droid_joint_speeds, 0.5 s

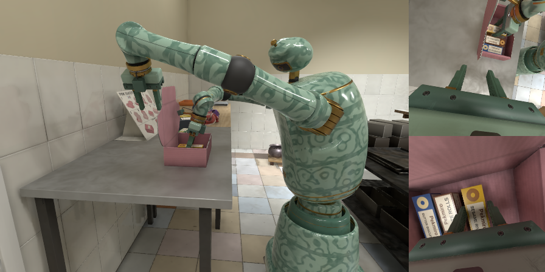R joints 117 10 -98 92 -129 98 52, 584 8 838, 30 0 -95, 1 -100 1, 47. L joints 135 31 -102 43 -91 124 -115, 665 250 1047, -1 -47 -88, -100 0 1, 46. Torso joints 147. Base. Camera 406 957 1131, 11 -96 -25, -99 -12 0

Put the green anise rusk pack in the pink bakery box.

[0.29, 0.36, 0.12, 0.20, 0.25, 0.11, -0.47, 0.57, -0.02, 0.03, 0.04, 0.10, 0.02, -0.08, 0.10, 0.58, 0.000, 0.000, 0.000, 0.000]
